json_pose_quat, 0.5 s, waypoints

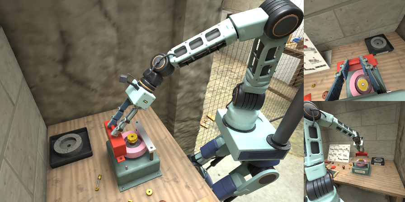R 589 146 1062, 63 27 -73, 38 -92 -1, 39. Base. Camera 474 648 1527, -3 -82 -58, -100 4 0
{"arm": {"position": [0.589, 0.146, 1.062], "rotation": [0.078, -0.913, -0.180, -0.359], "gripper": 0.039}, "base": [0.000, 0.000, 0.000]}

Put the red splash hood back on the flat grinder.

{"arm": {"position": [0.575, 0.135, 1.014], "rotation": [0.077, -0.913, -0.180, -0.357], "gripper": 0.027}}
